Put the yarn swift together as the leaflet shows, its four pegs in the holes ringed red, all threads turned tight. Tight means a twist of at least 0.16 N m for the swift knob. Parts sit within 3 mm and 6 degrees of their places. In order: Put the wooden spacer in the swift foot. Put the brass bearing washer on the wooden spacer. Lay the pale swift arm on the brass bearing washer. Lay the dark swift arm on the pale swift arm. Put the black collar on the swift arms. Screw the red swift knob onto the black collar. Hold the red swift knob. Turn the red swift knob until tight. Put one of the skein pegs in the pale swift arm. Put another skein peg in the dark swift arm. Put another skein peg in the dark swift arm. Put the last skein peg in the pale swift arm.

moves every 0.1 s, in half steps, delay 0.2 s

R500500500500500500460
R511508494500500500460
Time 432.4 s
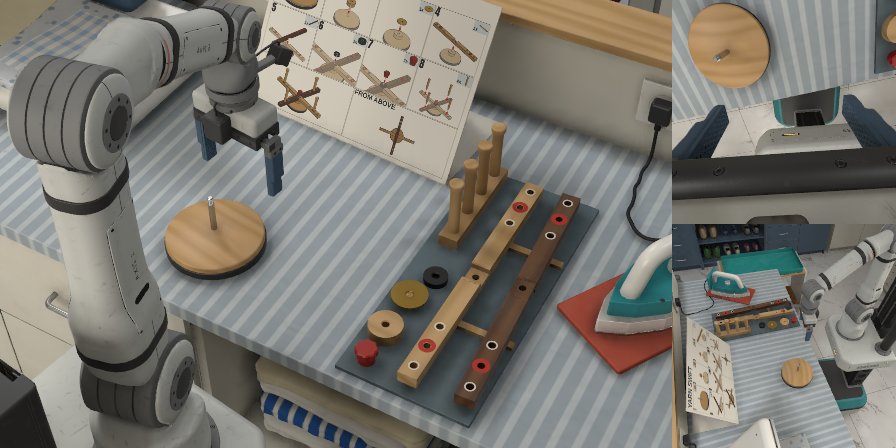C544 R464753538500600499578499438110e436659457

R524520486500498500460
R546538474500496500500
R564552464500494500500
R573560457500494500500
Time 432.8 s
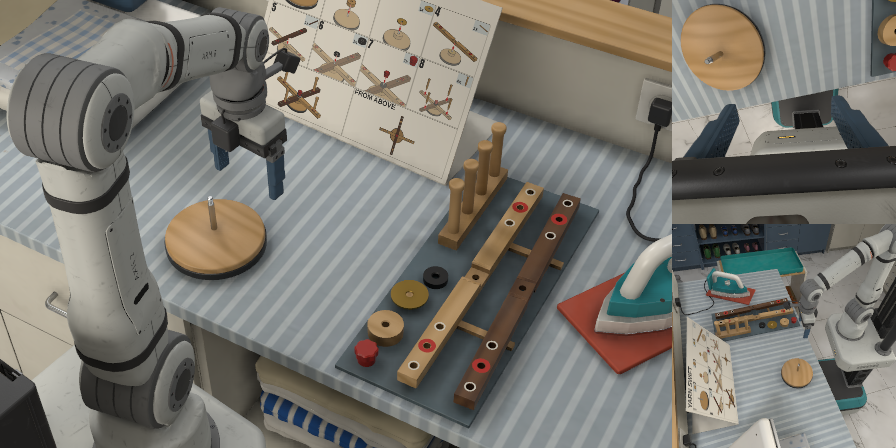C544 R469758535500600499579500439080e437659458

R579564455502494499500
R581564454500494497500
R581564454499492498500
R581566454499492498500
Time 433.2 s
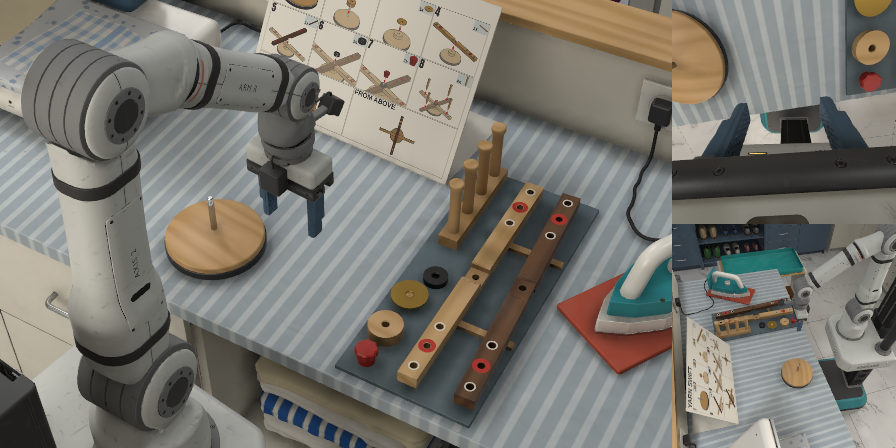C544 R483769527499600500582501442067e439659462

R581566454500494497500
R579564455500494497500
R576562455499494498500
R567554462499494498500
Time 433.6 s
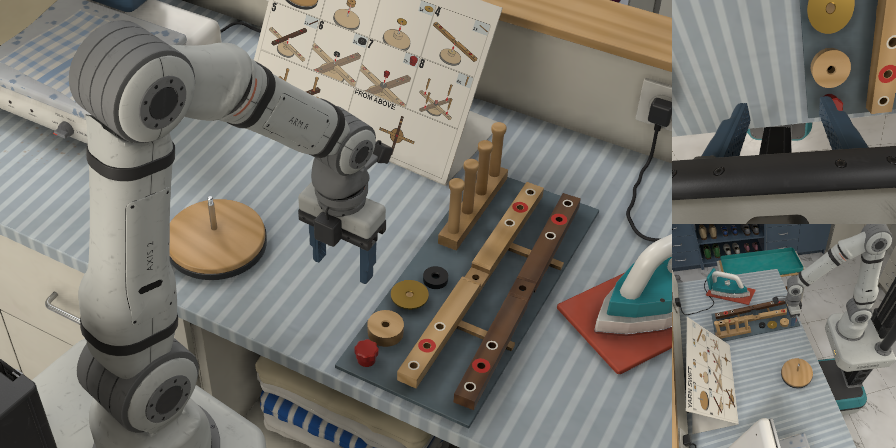C544 R500783518499600500584501446067e449661470

R550540473
R528522483500498497500
R512508493
hold
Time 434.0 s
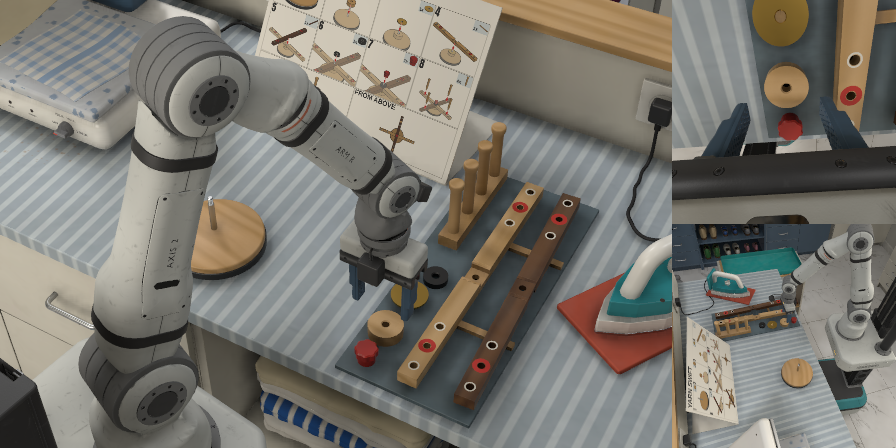C544 R512794511500600500586500449067e463664476

hold
R500502500
R498516504
R499532508
R500546510498498501500
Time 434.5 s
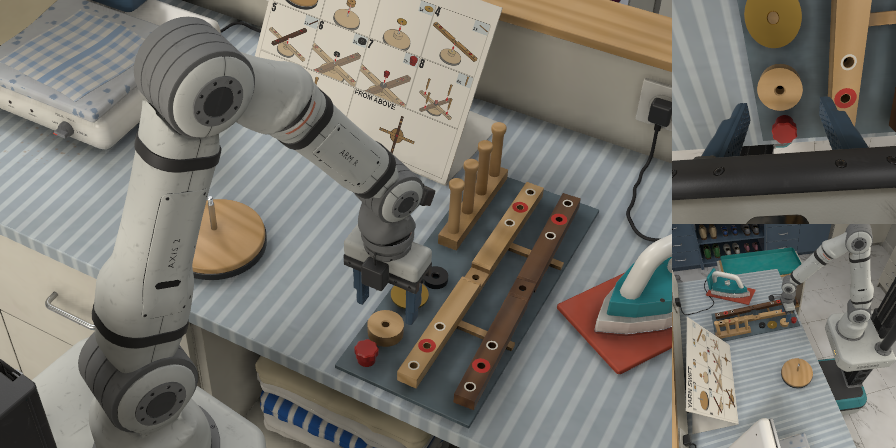C544 R513794510500600500586500449067e463664476

R499548506
R500544503
R500534500
R500520500
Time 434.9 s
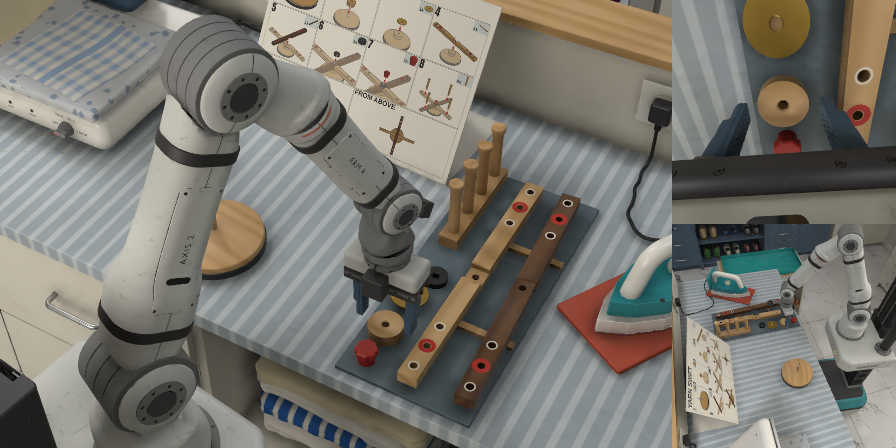C544 R513802512500600499587500450067e469667481

hold
hold
hold
R500500500500500500460
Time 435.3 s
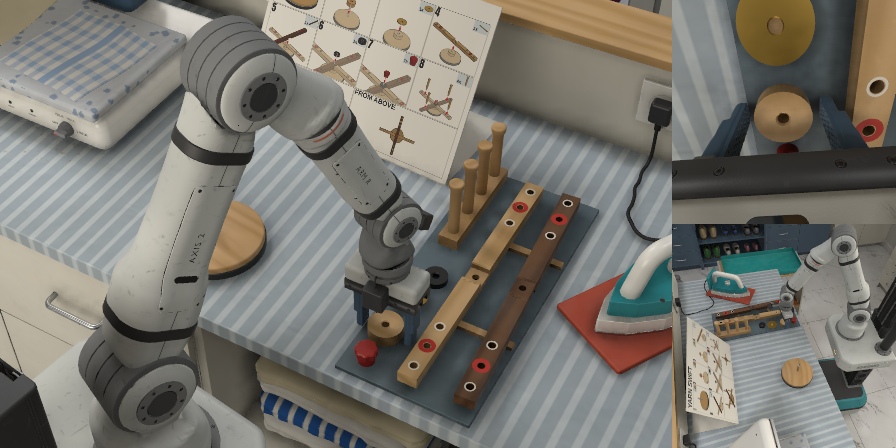C544 R513807512500600500587500450067e473669484

R500500500500500500460
R499500498500500500460
R500500500500500500460
R500500500500500500460
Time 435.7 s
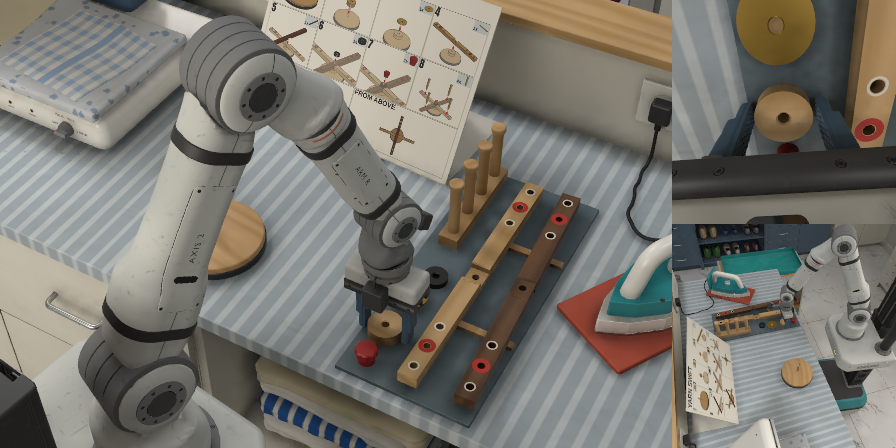C544 R513807512500600500587500450052e473669484

R500500500500500500490
R500496500500500500490
R500478500500500500490
R500456500
R497428500500502500500
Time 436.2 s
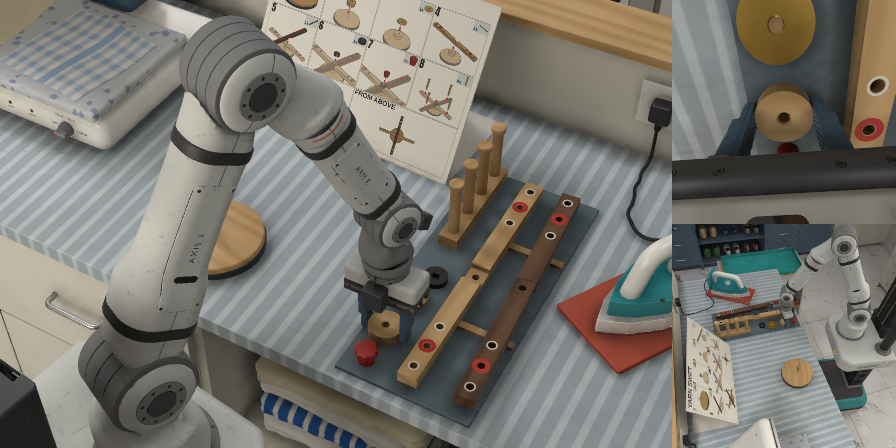C544 R513807512500600500587500450051e473669484

R492410503
R477406519500502500500
R455418533500504500500
R435446550
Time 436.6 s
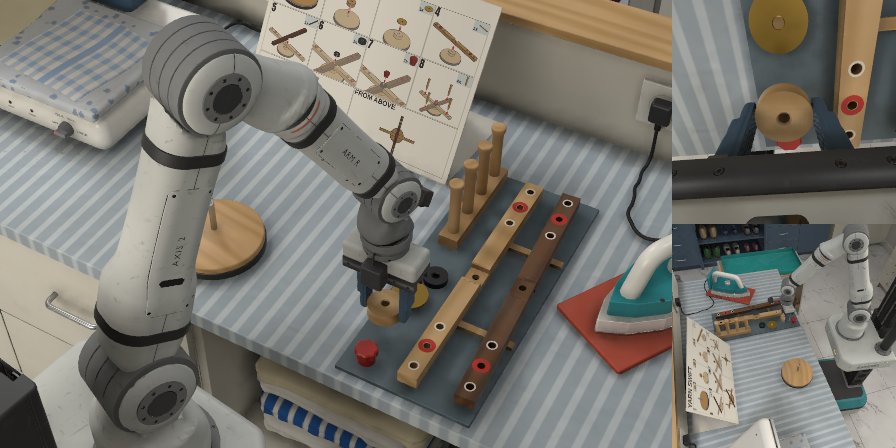C544 R512793512500600500586500449051e463664477

R422472560501504502500
R416492565
R413500567501502502500
R413502567501504502500
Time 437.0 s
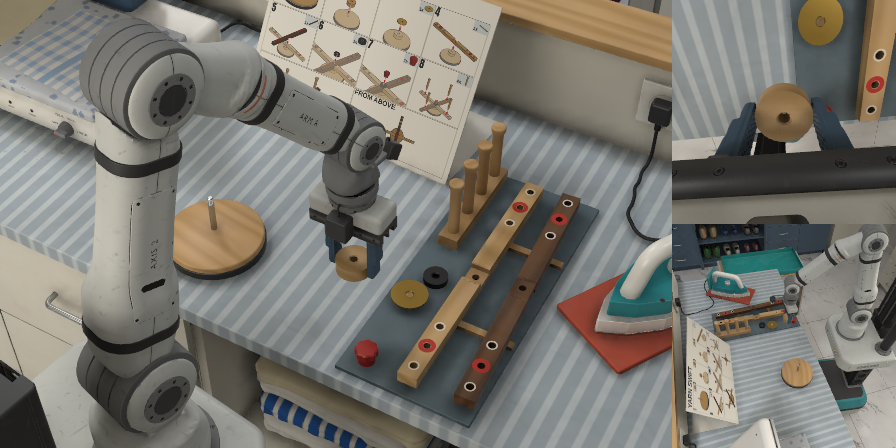C544 R497781523501600500585499447051e449661472

R413504567
R413504567500504503500
R410504567
R411502568501504502500
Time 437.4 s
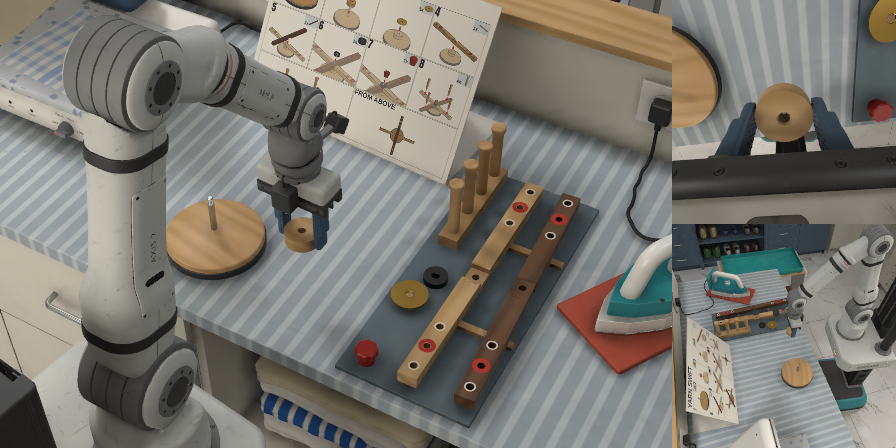C544 R479781537501600500583499445051e446661476

R413502567
R416502565501502502500
R421504561501504502500
R436504548
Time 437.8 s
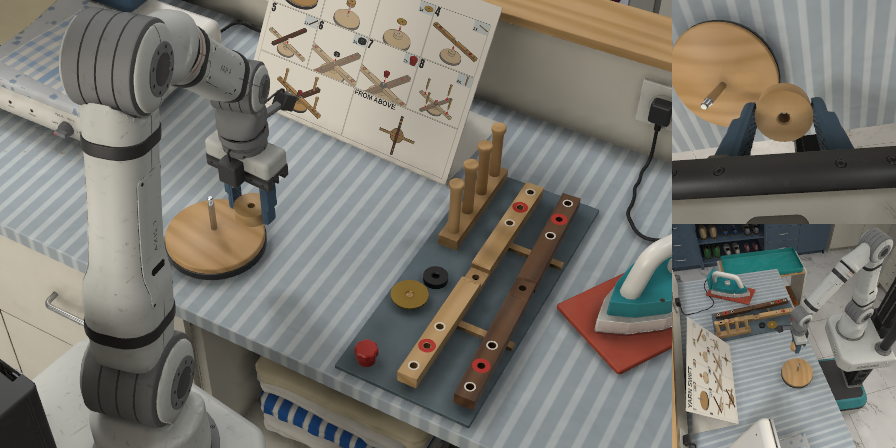C544 R463781549501600499582499443051e443662481

R455502533
R478502517
hold
R498502501
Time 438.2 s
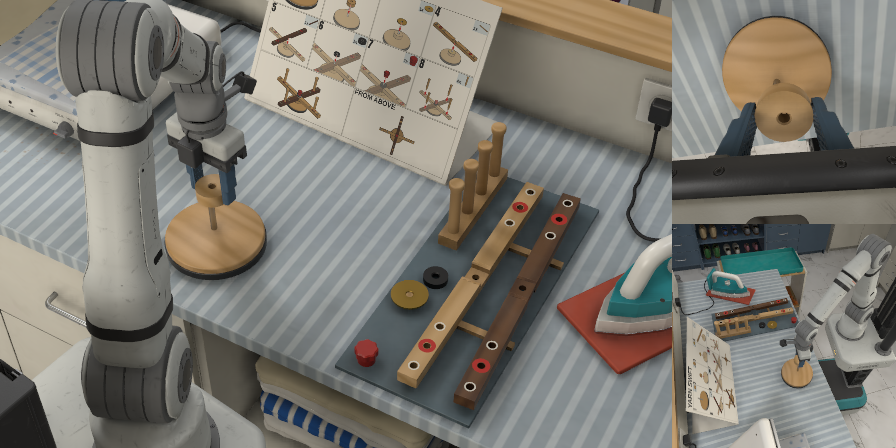C544 R449781559501600500581499442051e440664487

hold
hold
R500506500
R500514500
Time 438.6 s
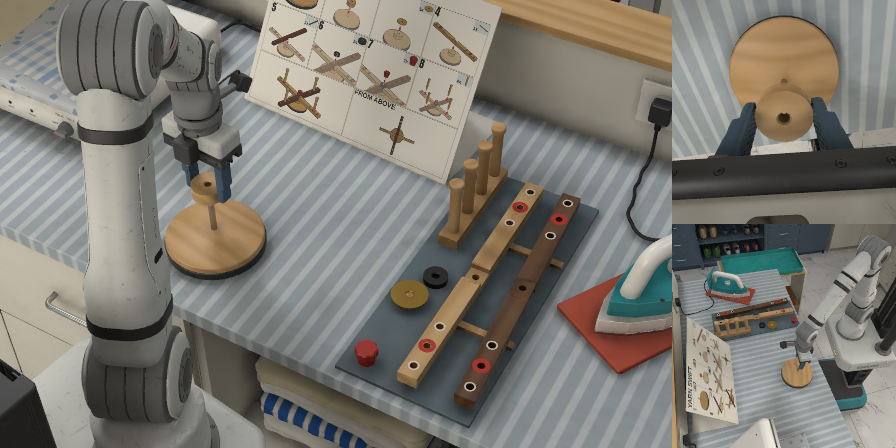C544 R448782560500600500581500442051e440664488

R500522500
R500528500
R500538500
R500548500
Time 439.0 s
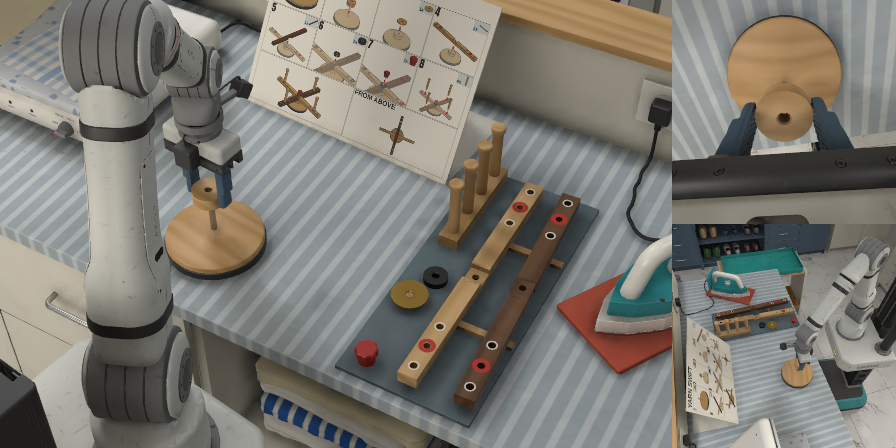C544 R448785560500600500581500442051e441664490

R500554500
R500552500
R500540500
R499528498
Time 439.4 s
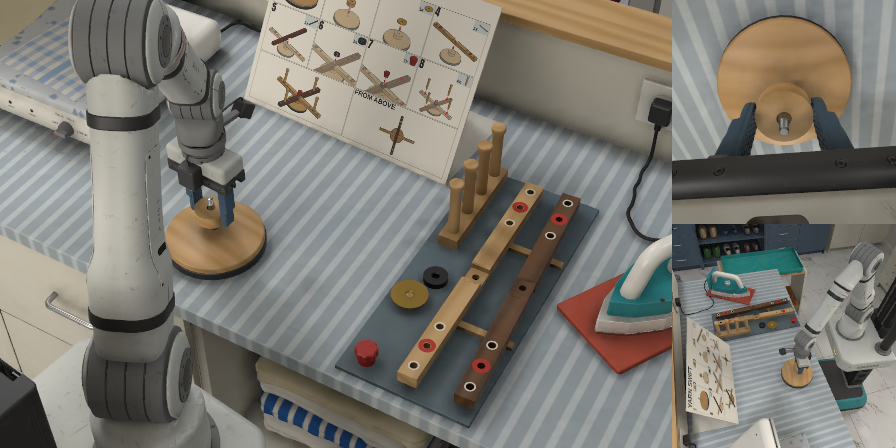C544 R448795560500600500581500442051e441667497

R500514497
hold
hold
R500502500500500500520
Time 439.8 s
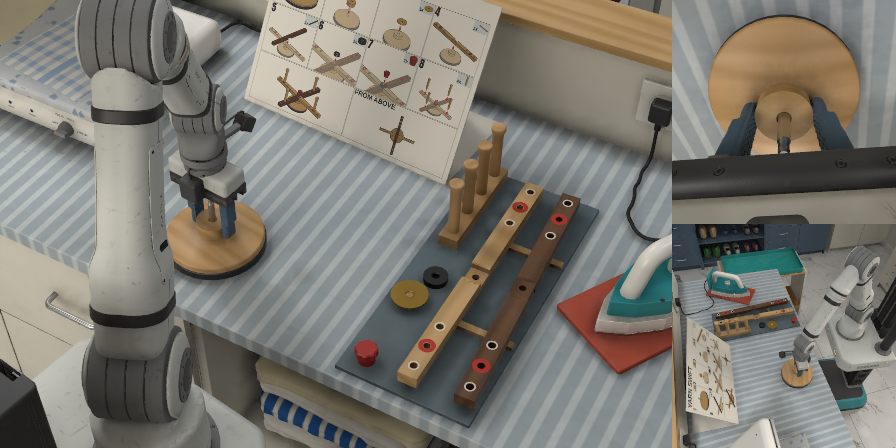C544 R448800560500600500581500442051e442669502

hold
hold
hold
hold
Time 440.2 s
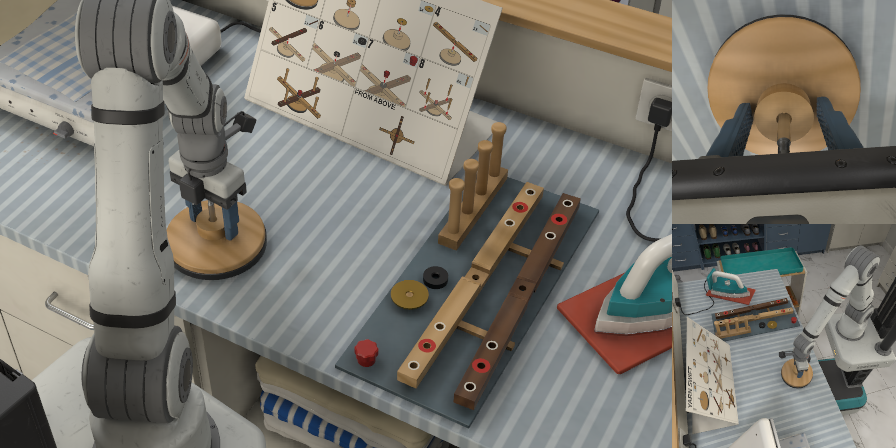C544 R448801560500600500581500442066e442669502

hold
R500496500
R500478500
R500454500
R499426498500502500500
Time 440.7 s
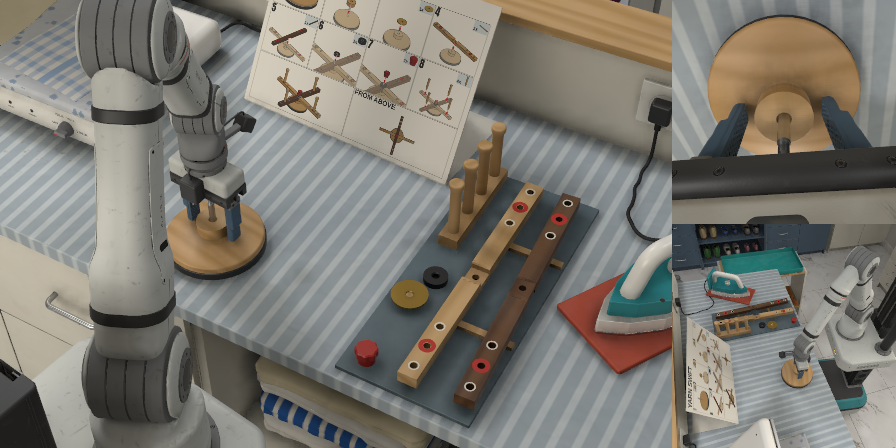C544 R448800560500600500581500442071e442669502

R505412496
R527428486500504500500
R556458474
R579488465498504501500
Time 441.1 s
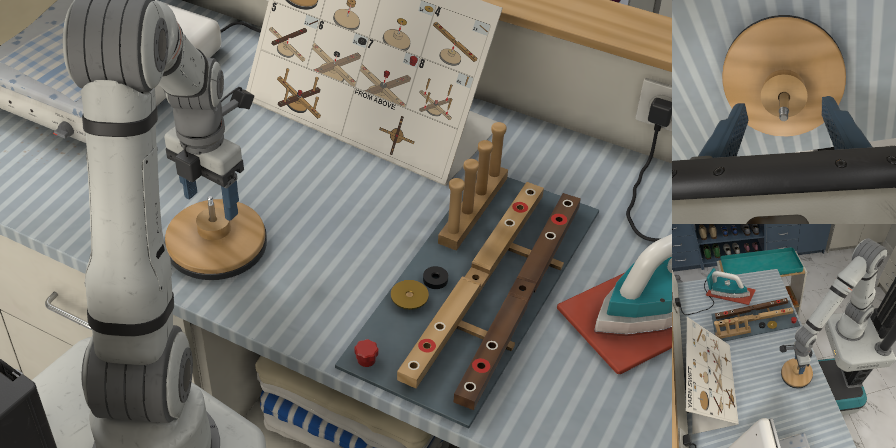C544 R449784559500600500581500441071e441664488

R592510458
R596520454499504498500
R599520454
R599520454499504498500
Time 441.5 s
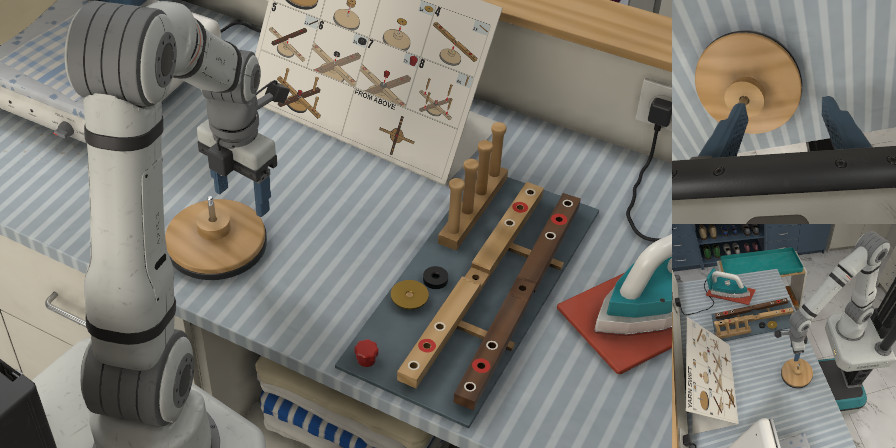C544 R463782553499600500579501439071e445663485

R599520454
R599520454500502497500
R599520454500504497500
R599520454
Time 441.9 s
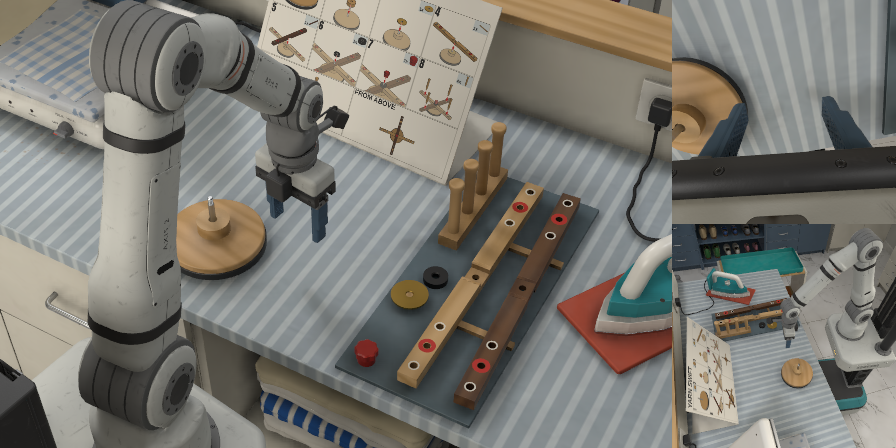C544 R487787542499600500577500437071e454664485

R599520454499504498500
R596518454
R592516458499502498500
R572512465499502498500
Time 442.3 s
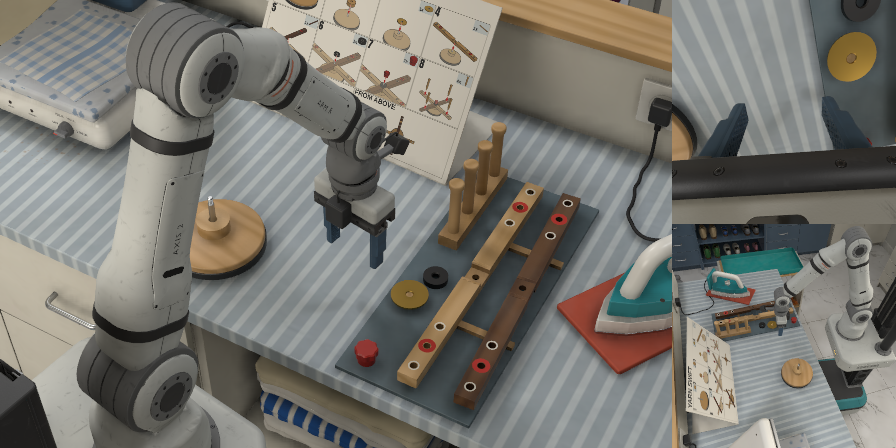C544 R505791534499600500576500435071e461666485

R551508477
R526504487
hold
R500500500
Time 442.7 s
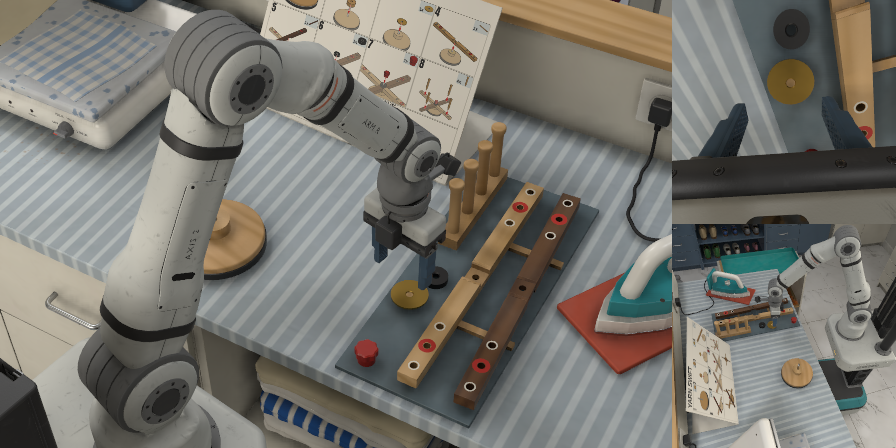C544 R520793527499600500575500434071e470668485

hold
hold
hold
R502518503
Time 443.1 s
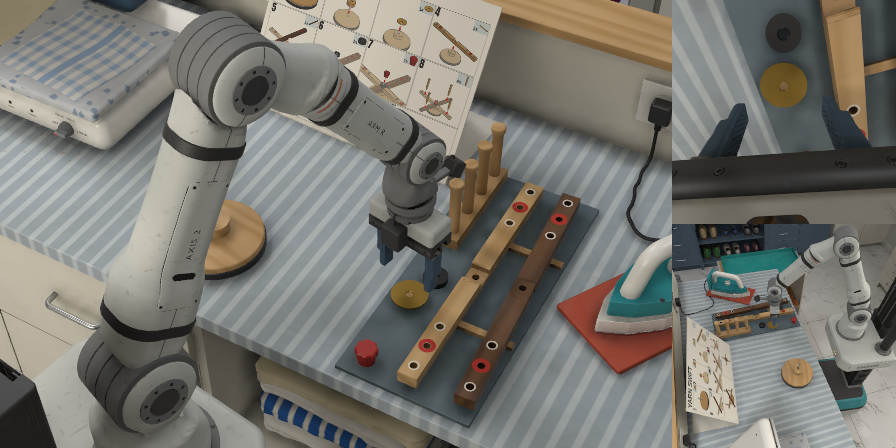C544 R521793527500600500575500434071e470669485

R507536505
R507548505
R502548503
R500544500
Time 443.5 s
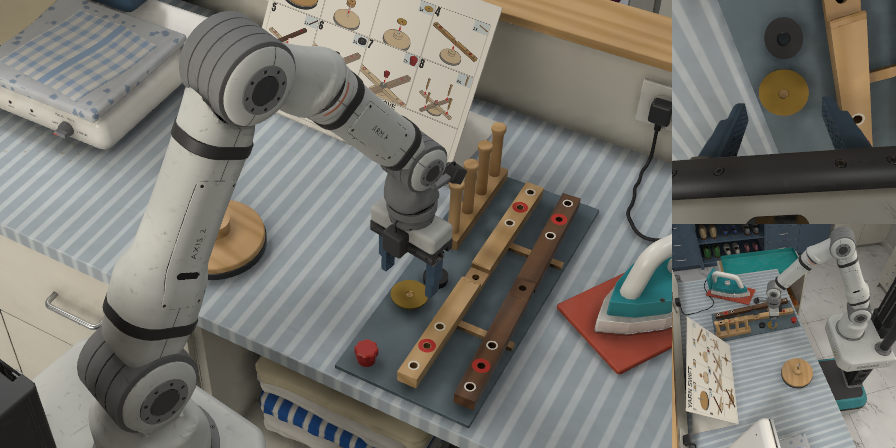C544 R522798527500600499575500434071e473670487

R500536500502502499500
R500520500
R500506500500500500500
hold
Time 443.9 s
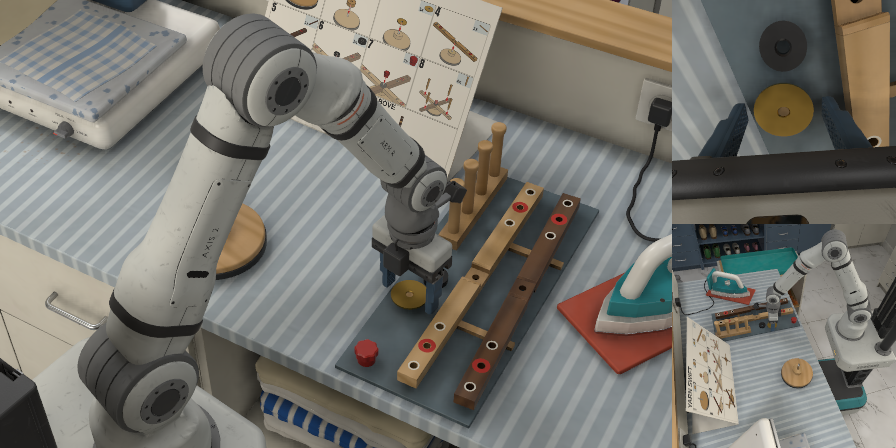C544 R522807528500600500574500433071e478674491

hold
R500500500500500500460
R499498498500500500460
R500498500500500500460
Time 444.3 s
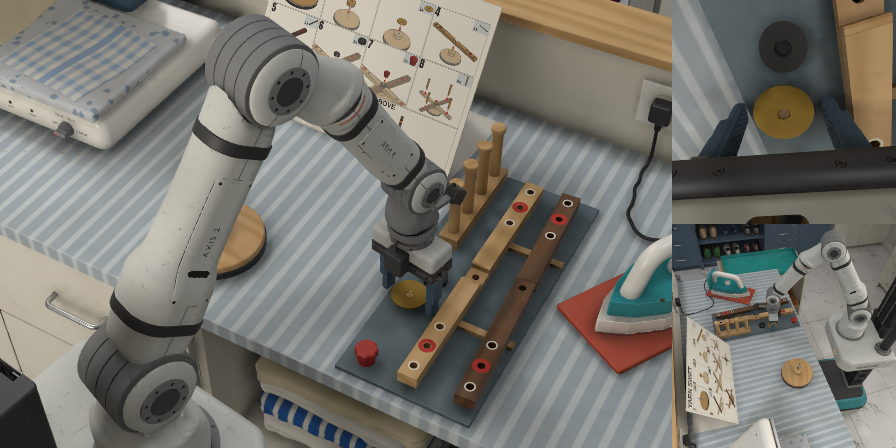C544 R522807528500600500575500433071e478674492

R500500500500500500460
R500500500500500500490
R500500500500500500490
R500490500500500500490
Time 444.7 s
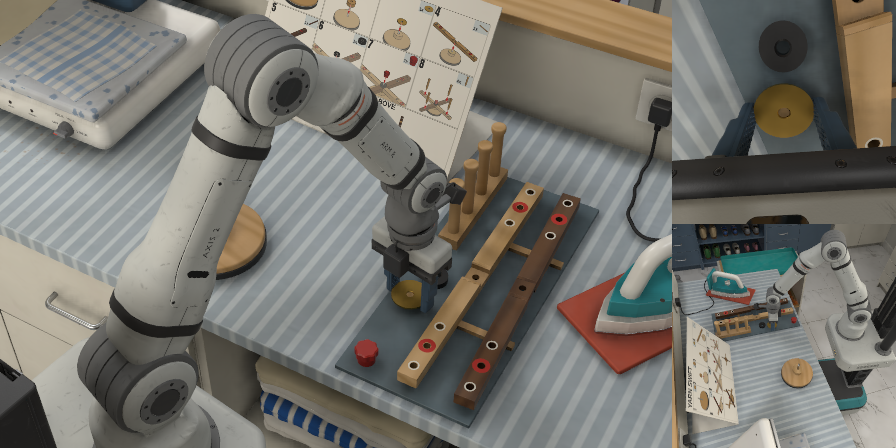C544 R522807528500600500575500433054e478674492

R500470500
R497442500
R496416501
R482406507500498500500
R458414518500496500500
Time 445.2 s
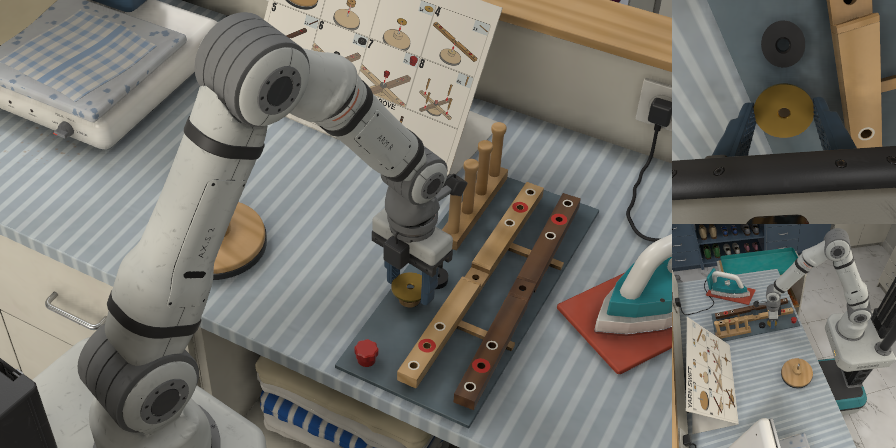C544 R522801528500600500575500433054e475672489

R434438530500496500500
R414466540501496502500
R404488543500496503500
R401498546
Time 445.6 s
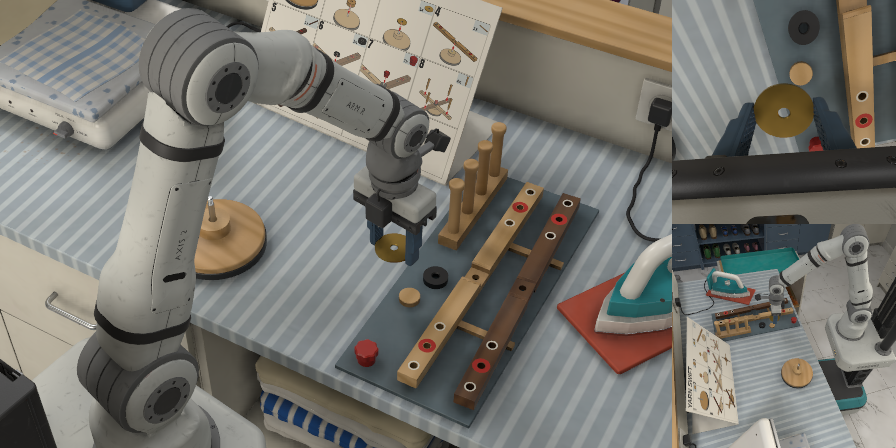C544 R514784531501600500576499435054e462665482

R400502544501496502500
R400502544
R400502544501496502500
R401502546
